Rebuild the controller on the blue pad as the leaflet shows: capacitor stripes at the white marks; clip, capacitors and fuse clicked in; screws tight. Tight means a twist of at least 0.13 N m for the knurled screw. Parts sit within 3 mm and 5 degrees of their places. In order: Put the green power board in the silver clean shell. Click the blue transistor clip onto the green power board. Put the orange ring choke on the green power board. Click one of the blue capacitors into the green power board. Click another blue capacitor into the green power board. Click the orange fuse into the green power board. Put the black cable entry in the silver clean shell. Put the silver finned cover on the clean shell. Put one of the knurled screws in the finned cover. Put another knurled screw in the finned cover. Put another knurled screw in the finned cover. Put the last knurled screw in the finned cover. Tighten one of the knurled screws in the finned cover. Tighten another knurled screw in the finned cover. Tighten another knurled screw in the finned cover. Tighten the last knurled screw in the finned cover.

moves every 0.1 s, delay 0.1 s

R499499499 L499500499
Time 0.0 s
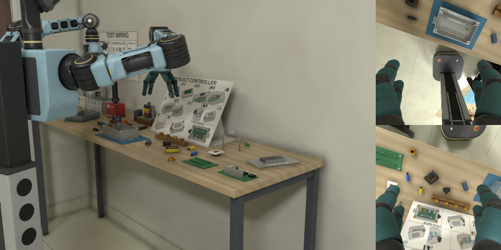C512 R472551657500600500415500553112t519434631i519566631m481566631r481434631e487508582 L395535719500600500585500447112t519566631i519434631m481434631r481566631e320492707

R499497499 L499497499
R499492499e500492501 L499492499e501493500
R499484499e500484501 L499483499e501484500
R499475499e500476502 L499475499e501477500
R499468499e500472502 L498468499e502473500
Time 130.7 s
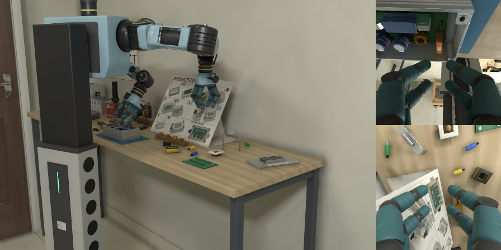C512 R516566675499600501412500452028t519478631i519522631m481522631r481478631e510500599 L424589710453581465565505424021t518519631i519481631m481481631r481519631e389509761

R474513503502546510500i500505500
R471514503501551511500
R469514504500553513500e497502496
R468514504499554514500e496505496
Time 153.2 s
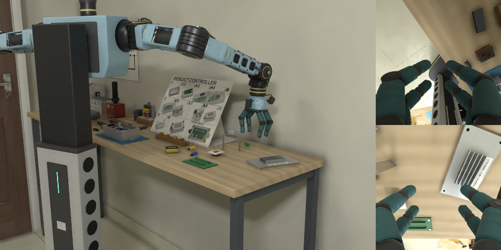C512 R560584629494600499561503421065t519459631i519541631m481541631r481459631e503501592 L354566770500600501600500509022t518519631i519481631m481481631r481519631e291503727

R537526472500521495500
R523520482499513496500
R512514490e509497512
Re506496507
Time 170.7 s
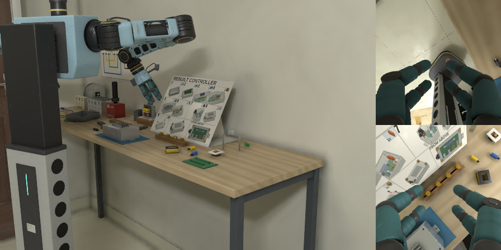C512 R459563703550587498497500400044t519470632i519530631m481530631r481471631e494490662 L323566765500600500600500509022t518519631i519481631m481481631r481519631e264503722

B461547500
B464543500
B468538500
B474532500
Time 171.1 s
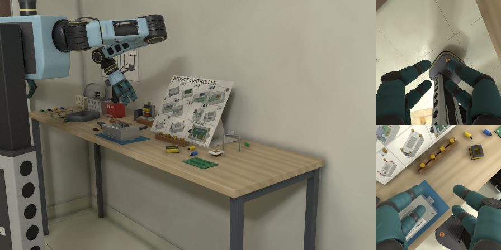C512 R436563699550587498497500400044t519470632i519530631m481530631r481471631e468490658 L299566761500600500600500509022t518519631i519481631m481481631r481519631e238503718

B481523500
B488514500
hold
hold
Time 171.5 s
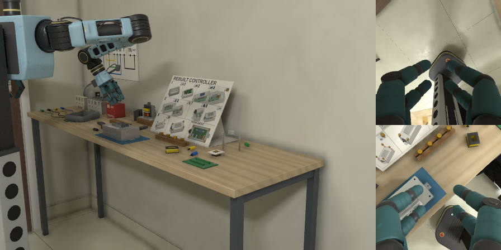C512 R422563697550586498497500400044t519470632i519530631m481530631r481471631e454490655 L285566759500600500600500509022t518519631i519481631m481481631r481519631e224503716

hold
hold
hold
hold
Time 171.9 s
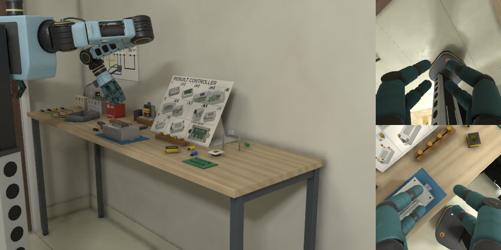C512 R423563697550587498497500400044t519470632i519530631m481530631r481471631e454490655 L287566759500600500600500509022t518519631i519481631m481481631r481519631e224503716

hold
hold
hold
R509502497500503501500
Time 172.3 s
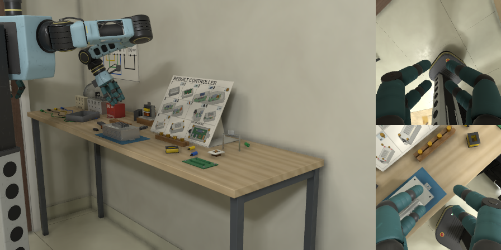C512 R423563697550587498497500400044t519470632i519530631m481530631r481471631e454490655 L286566759500600500600500509022t518519631i519481631m481481631r481519631e224503715

R519504495501506501500
R537509491501512502500
R553514488501518502500
R567517485501522503500
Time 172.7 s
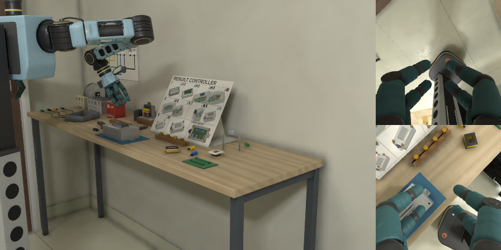C512 R430565696548588494488500401044t519470632i519530631m481530631r481471631e455491650 L286566759500600500600500509022t518519631i519481631m481481631r481519631e224503715

R574519483501525502500
R577519482500526501500
R578520482500526500500
R577520483499526499500e500505485
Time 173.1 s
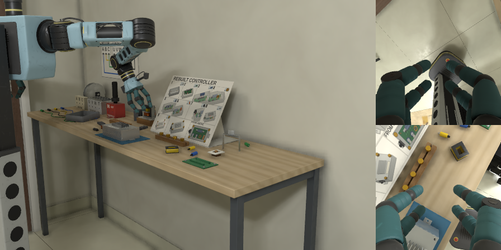C512 R454572690542589482461500408044t519470632i519530631m481530631r481471631e458494636 L286566759500600500600500509022t518519631i519481631m481481631r481519631e224503715

R577520483499526498500e500504496
R576519483499525497500e500504506
R572520484499524497500
R559520487499520497500
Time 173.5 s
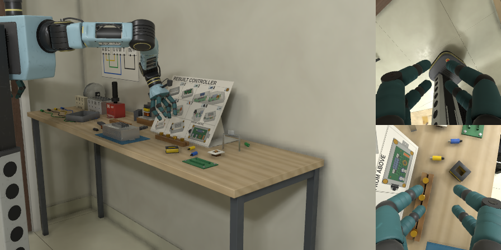C512 R480579684535588468435498424044t519470632i519530631m481530631r481471631e458496633 L286566759500600500600500509022t518519631i519481631m481481631r481519631e224503715

R543520491499514497500
R525517494500508497500
R511513497
hold
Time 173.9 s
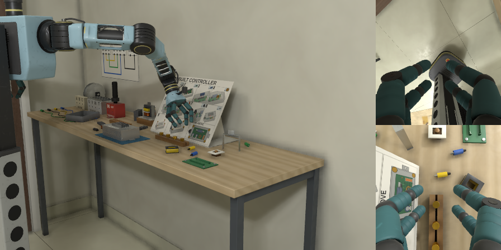C512 R494585681531587462424499435044t519470632i519530631m481530631r481470631e458499638 L286566759500600500600500509022t518519631i519481631m481481631r481519631e224503715

hold
hold
hold
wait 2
R499500500
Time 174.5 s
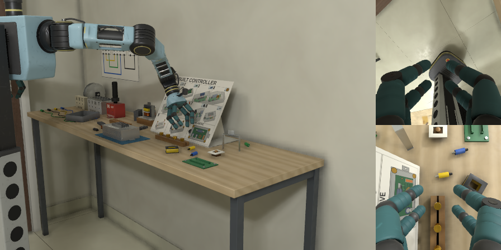C512 R494586681532587462424500435044t519470632i519530631m481530631r481470631e458500639 L286566759500600500600500509022t518519631i519481631m481481631r481519631e224503715

hold
hold
R499499500
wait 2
R500503499t500506500i500495500m500495500r500505500
R500507499
R501514499t500507500i500495500m500495500r500506500
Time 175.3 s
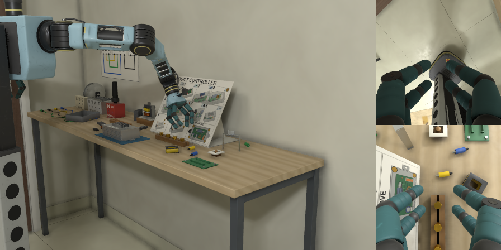C512 R494586681532587462424500435044t519470632i519530631m481530631r481471631e458500639 L286566759500600500600500509022t518519631i519481631m481481631r481519631e224503715

R501520499i500495500m500495500r500505500
R500523499t500507498i500490498m500490498r500510498
R500524499t500501500i500497500m500497500r500502500
R500521499t500499500
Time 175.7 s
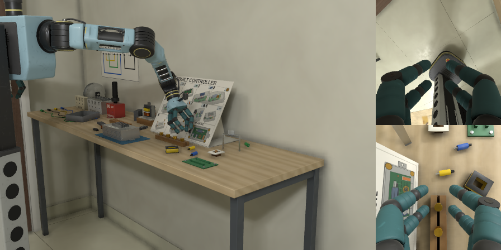C512 R494592681532587462424500436030t519478632i519524631m481524631r481477631e457503641 L286566759500600500600500509022t518519631i519481631m481481631r481519631e224503715

R499518499
R499512499t500499500
R499508499
hold
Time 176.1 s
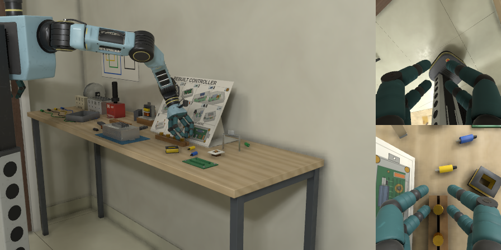C512 R494599681532587462424500436027t519478631i519521631m481521631r481479631e456506644 L286566759500600500600500509022t518519631i519481631m481481631r481519631e224503715

hold
hold
hold
Rm500488499r500512499
Rm500483494r500517494
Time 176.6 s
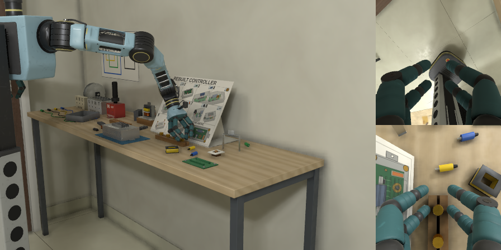C512 R494600681532587462424500435027t519478631i519522631m481521631r481479631e456506644 L286566759500600500600500509022t518519631i519481631m481481631r481519631e224503715

Rm500483494r500517494
Rm500483493r500517493
Rm500483493r500517493
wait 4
R500498499
R500496499
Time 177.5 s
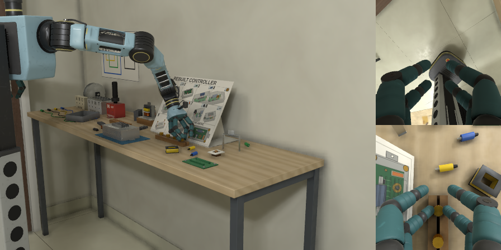C512 R494600681532587462424500435027t519478631i519522631m481514630r481486630e456506644 L286566759500600500600500509022t518519631i519481631m481481631r481519631e224503715

R500491499
R499486499
R499479499
R499475500
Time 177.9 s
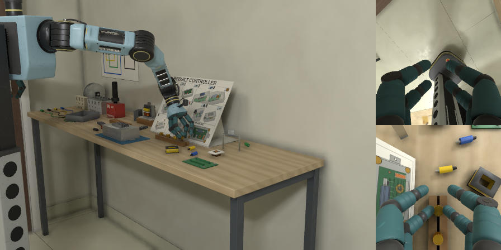C512 R494597681532587462424500435027t519478631i519522631m481514630r481486630e457505643 L286566759500600500600500509022t518519631i519481631m481481631r481519631e224503715

R500476499e502486493
R500479500
R500487499
hold
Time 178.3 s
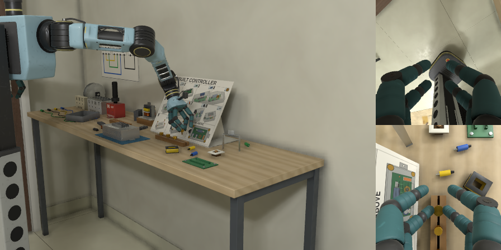C512 R494590681532587462424500435027t519478631i519522631m481514630r481486630e457501640 L286566759500600500600500509022t518519631i519481631m481481631r481519631e224503715

hold
hold
R493494502500499501500
R486487507500496501500
R473477514501492502500
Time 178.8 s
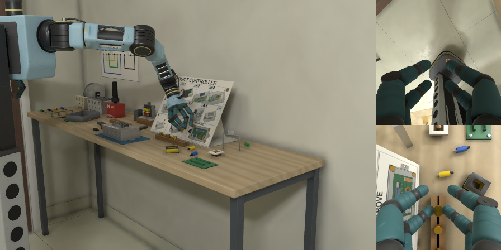C512 R494589681532587462424500435027t519478631i519522631m481514630r481486630e458500640 L286566759500600500600500509022t518519631i519481631m481481631r481519631e224503715

R462468520502488502500
R452462525502484503500
R446460529502482503500
R442466531501481503500
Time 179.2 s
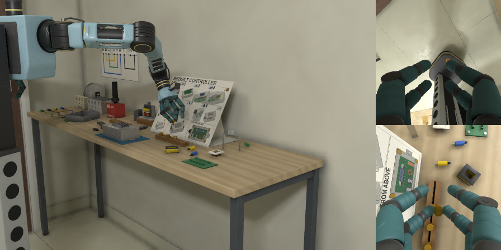C512 R483580688535588468432500426027t519478631i519522631m481514630r481486630e458496637 L286566759500600500600500509022t518519631i519481631m481481631r481519631e224503715

R438474533501480503500e497487520
R435485535501478502500
R433492536501477502500
R431497537501477501500
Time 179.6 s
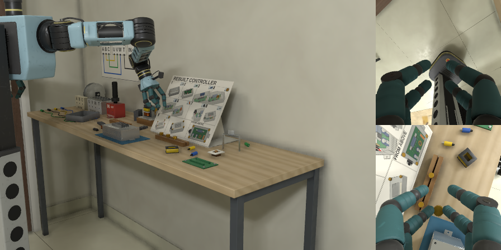C512 R464570699539589478451500413027t519478631i519522631m481514630r481486630e457493642 L286566759500600500600500509022t518519631i519481631m481481631r481519631e224503715

R430499537501477501500
R430501537501477500500
R431504536501477499500e477501552
R432511535501478498500e470505556
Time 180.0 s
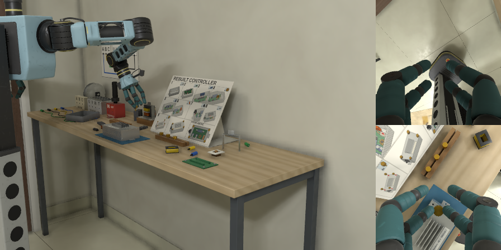C512 R441569713543590489476500403027t519478631i519522631m481514630r481486630e453492657 L286566759500600500600500509022t518519631i519481631m481481631r481519631e224503715

R434519534500478498500
R437528533500479498500
R441533531500480498500
R450534526501483498500
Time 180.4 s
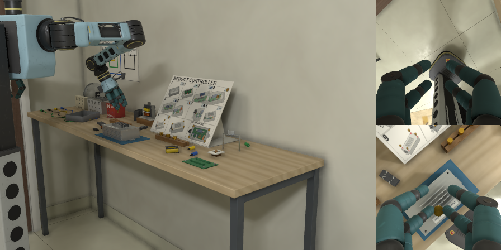C512 R420575725547588500501500400027t519478631i519522631m481514630r481486630e443495675 L286566759500600500600500509022t518519631i519481631m481481631r481519631e224502715

R461531519501487498500
R475524511501492499500
R487517505
R495509501501498500500
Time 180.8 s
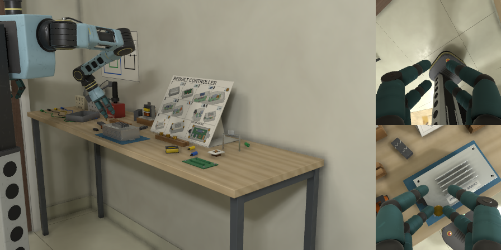C512 R406584733549587507516499401028t519478631i519522631m481514630r481486630e432502685 L286566759500600500600500509022t518519631i519481631m481481631r481519631e224502715

R499504500
hold
hold
hold
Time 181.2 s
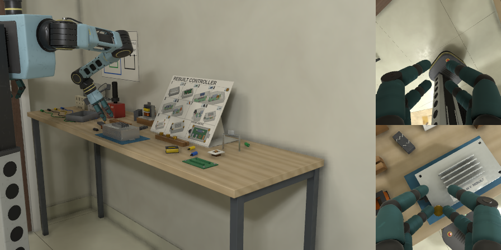C512 R404587734549587509518500402028t519478631i519522631m481514630r481486630e430504686 L286566759500600500600500509022t518519631i519481631m481481631r481519631e224502715

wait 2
R501500498
R501500497
hold
R501499498
hold
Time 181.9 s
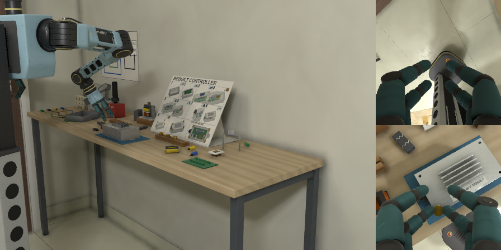C512 R404588733549587509518500402028t519478631i519522631m481514630r481486630e430504686 L286566759500600500600500509022t518519631i519481631m481481631r481519631e224502715

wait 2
R500501498
R500502498
R500503498
R501503499
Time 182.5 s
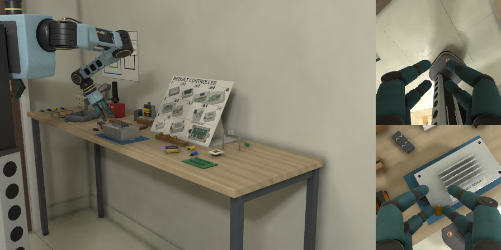C512 R404588733549587509518500402028t519478631i519522631m481514630r481486630e430504686 L286566759500600500600500509022t518519631i519481631m481481631r481519631e224502715

R501504499
R501506499
R500506498
R500506498
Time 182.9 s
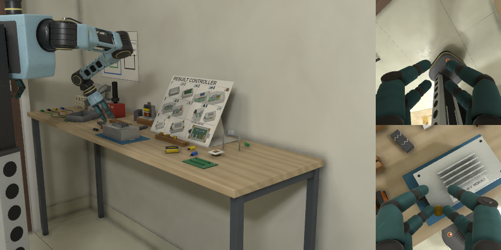C512 R404589733549587509518500402028t519478631i519522631m481514630r481486630e430505686 L286566759500600500600500509022t518519631i519481631m481481631r481519631e224502715

R501507498
hold
hold
hold
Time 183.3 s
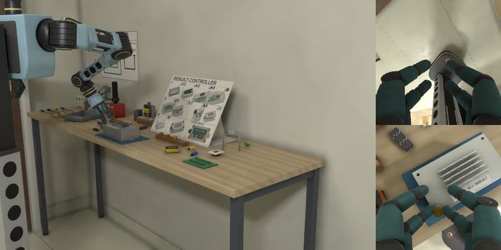C512 R404591733549587509518500402028t519478631i519522631m481514630r481486630e430506686 L286566759500600500600500509022t518519631i519481631m481481631r481519631e224502716

hold
R500499498
hold
R500500498500506500500
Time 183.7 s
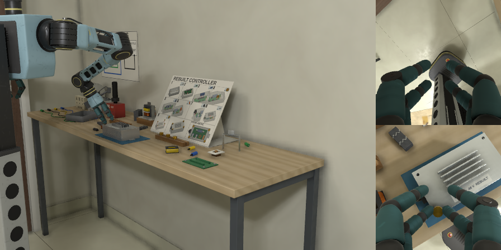C512 R404591733549587509518500402028t519478631i519522631m481513630r481485630e430506686 L286566759500600500600500509022t518519631i519481631m481481631r481519631e224502715

R500500497500518500500
R500499496500534500500
R500499495500552500500e482515509
R499499495500564500500e480518508
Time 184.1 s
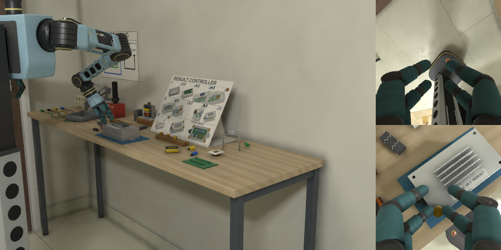C512 R404591733550587500501500400028t519478631i519522631m481513630r481485630e428508687 L286566759500600500600500509022t518519631i519481631m481481631r481519631e224502715

R498499494500571500500e481518507
R496499494500573500500
R496499495500574500500
R495499496500574500500
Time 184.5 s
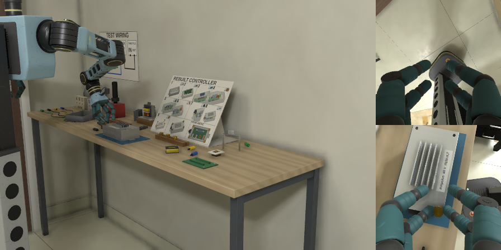C512 R404591731539587470439500421028t519478631i519522631m481514630r481486630e422514689 L286566759500600500600500509022t518519631i519481631m481481631r481519631e224503715

R495499497500574500500
R495499498500574500500e517509486
R496499499500574500500e527508479
R496499500500574500500e535508471
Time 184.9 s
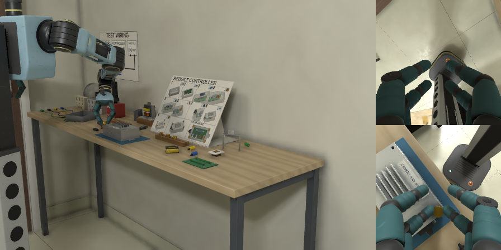C512 R401591729497587450400500505028t519478631i519522631m481514630r481486630e423519687 L286566759500600500600500509022t518519631i519481631m481481631r481519631e224503715

R497499501500575500500e540509462
R499499502500575501500
R500499503500575501500
R501499503500575501500e538505446
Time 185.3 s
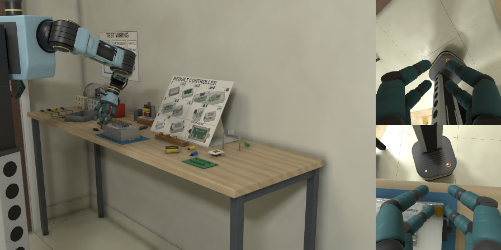C512 R398592731465587465430500572028t519478631i519522631m481515630r481487630e435522676 L286566759500600500600500509022t518519631i519481631m481481631r481519631e224503715

R502499503500575501500
R503499503501575501500
R504499503501575501500
R504499501501575501500
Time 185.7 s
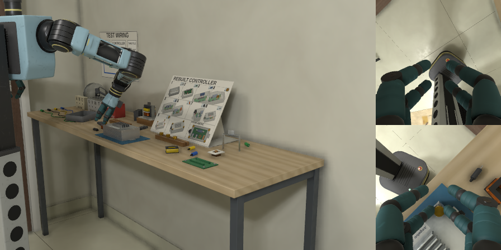C512 R397592733451587504509501600028t519478631i519522631m481515631r481487630e447523658 L286566759500600500600500509022t518519631i519481631m481481631r481519631e224503715

R504498501501574501500
R504498499502574501500
R504498499502574501500e490523494
R504498499503568501500e484527503
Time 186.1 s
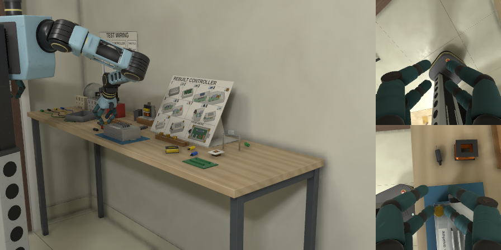C512 R399592736472588539582501558028t519478631i519522631m481515631r481487630e449525648 L286566759500600500600500509022t518519631i519481631m481481631r481519631e224503715

R503498499503557500500e482526509
R501498498503540500500
R500498498502522499500
hold
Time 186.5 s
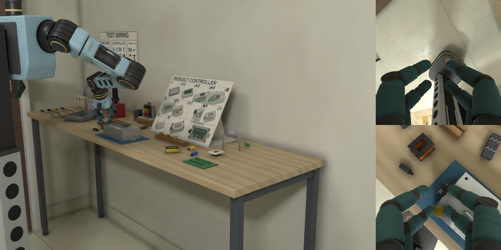C512 R402592736508587548598501483028t519478631i519522631m481515631r481487630e444533649 L286566759500600500600500509022t518519631i519481631m481481631r481519631e224503715

R498498498
hold
hold
Rm500502499r500496499
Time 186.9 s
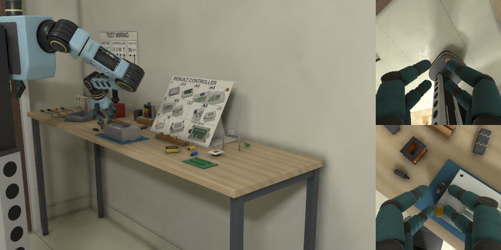C512 R402592736513587548597500474028t519478631i519522631m481515631r481487630e443534650 L286566759500600500600500509022t518519631i519481631m481481631r481519631e224503715

Rm500510499r500491499
hold
Rm500510499r500491500
Rm500502501r500497501
